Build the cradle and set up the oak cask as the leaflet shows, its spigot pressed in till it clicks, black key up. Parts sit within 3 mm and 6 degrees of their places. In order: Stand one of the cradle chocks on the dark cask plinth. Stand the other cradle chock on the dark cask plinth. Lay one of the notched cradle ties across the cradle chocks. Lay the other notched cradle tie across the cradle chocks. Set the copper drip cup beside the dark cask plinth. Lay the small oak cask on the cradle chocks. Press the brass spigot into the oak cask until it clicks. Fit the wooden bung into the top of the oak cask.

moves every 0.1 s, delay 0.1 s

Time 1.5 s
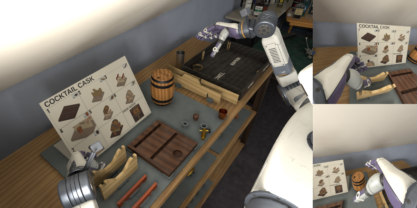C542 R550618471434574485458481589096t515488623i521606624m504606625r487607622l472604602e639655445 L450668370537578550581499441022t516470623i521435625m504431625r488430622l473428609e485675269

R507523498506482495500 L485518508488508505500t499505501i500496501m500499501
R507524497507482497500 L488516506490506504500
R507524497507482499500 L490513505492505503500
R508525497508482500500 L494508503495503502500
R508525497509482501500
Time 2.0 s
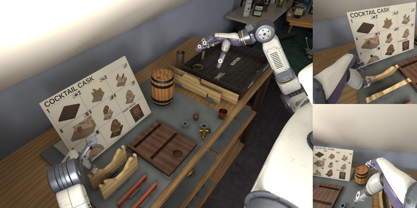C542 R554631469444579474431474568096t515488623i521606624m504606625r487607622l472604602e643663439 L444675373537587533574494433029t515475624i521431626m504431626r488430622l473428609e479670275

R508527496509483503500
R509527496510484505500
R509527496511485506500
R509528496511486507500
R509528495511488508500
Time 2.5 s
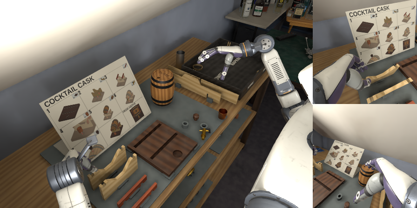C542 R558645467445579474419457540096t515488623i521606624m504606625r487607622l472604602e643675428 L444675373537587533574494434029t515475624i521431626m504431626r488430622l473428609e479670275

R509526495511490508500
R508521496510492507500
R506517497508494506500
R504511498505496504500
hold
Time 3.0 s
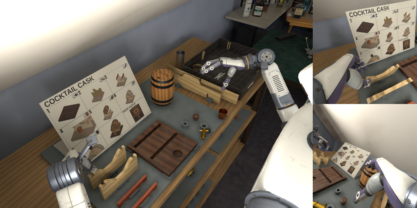C542 R562655465439576479421442522096t515488623i521606624m504606625r487607622l472604602e642684418 L444675373537587533574494434029t515475624i521431626m504431626r488430622l473428609e479670275

R500501500
hold
hold
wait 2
L502510503
L506520507500500501500
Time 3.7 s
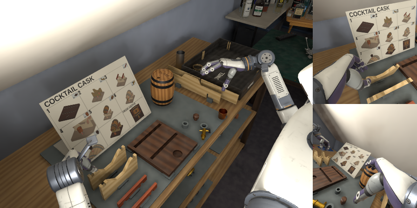C542 R562655465439576479421442521096t515488623i521606624m504606625r487607622l472604602e642684418 L445677373536587533574494434029t515475624i521431626m504431626r488430622l473428609e479671275

L510529511
L512533512
L511532512
L511528510
L509521508
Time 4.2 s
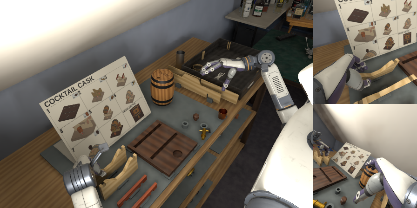C542 R562655465439576479421442521096t515488623i521606624m504606625r487607622l472604602e642684418 L450692379536587533574494433029t515475624i521431626m504431626r488430622l473428609e485677276

L506515505
L503509503
hold
hold
hold
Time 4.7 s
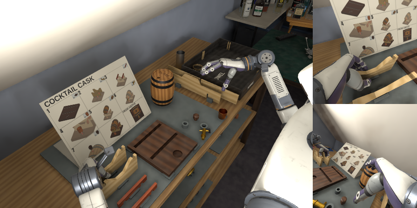C542 R562655465439576479421442521096t515488623i521606624m504606625r487607622l472604602e642684418 L452696380536587533575494434029t515475624i521431626m504431626r488430622l473428609e487679277

Lt502484499i501507500m499507501
Lt503480498i500514496m500514495
Lt503479497i500515496m500514494
Lt502484496i499514495m501514493
Lt503476491i499514494m501513493
Lt504471488i499514494m501513493
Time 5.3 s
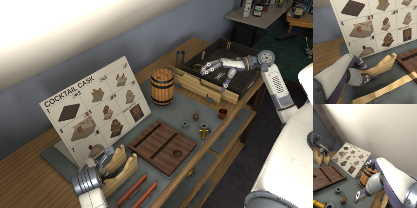C542 R562655465439576479421442521096t515488623i521606624m504606625r487607622l472604602e642684418 L452696380536587533574494434007t516463625i522441624m504442623r488430622l473428609e487679277

Lt503470487m501513492
hold
Lt502471487i499514494
hold
hold
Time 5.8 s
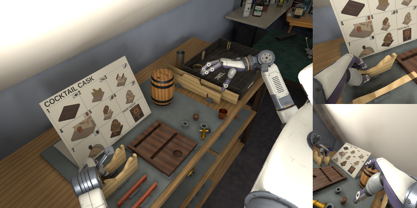C542 R562655465439576479421442521096t515488623i521606624m504606625r487607622l472604602e642684418 L452696380536587533574494433006t517463625i522441624m504442622r488430622l473428609e487679277

L500490501
L502480503
L507472509501500501500
L514468516503501501500
L523467526504501502500
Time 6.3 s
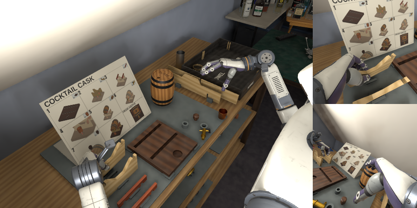C542 R562655465439576479421442521096t515488623i521606624m504606625r487607622l472604602e642684418 L455686384535587534574496433006t517463625i522441624m504443622r488430622l473428609e485677280

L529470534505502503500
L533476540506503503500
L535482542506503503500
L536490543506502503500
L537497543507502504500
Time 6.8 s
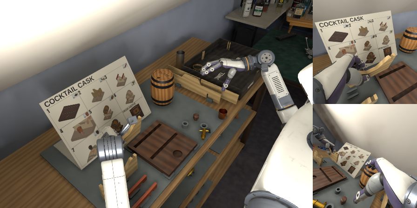C542 R562655465439576479421443521096t515488623i521606624m504606625r487607622l472604602e642684418 L471675404532585541571507430006t517463625i522441624m504443622r488430622l473428609e487679296

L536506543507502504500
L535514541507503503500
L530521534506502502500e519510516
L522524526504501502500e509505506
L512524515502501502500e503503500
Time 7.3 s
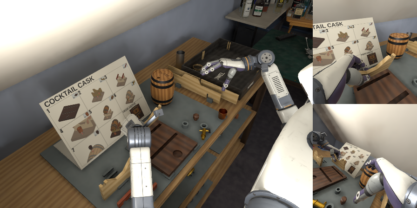C542 R562655466439576479421443521096t515488623i521606624m504606625r487607622l472604602e642684418 L488682423529582549568517429006t517463625i522441624m504443621r488430622l473428609e496683307

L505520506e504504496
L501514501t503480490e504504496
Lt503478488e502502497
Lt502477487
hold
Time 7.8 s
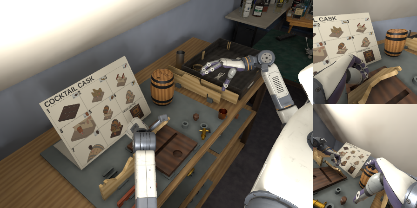C542 R562655465439576479421442521096t515488623i521606624m504606625r487607622l472604602e642684418 L489688424529582549568519429000t516452622i522444622m505451617r488430622l473428609e497684306

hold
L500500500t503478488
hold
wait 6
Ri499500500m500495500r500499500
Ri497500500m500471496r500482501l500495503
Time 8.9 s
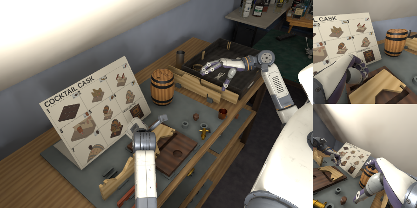C542 R562655465439576479421442521096t515488623i521606624m504605625r487606622l472604602e642684418 L489688424529582549568519429000t516451621i522444622m505451617r488430622l473428609e497684306

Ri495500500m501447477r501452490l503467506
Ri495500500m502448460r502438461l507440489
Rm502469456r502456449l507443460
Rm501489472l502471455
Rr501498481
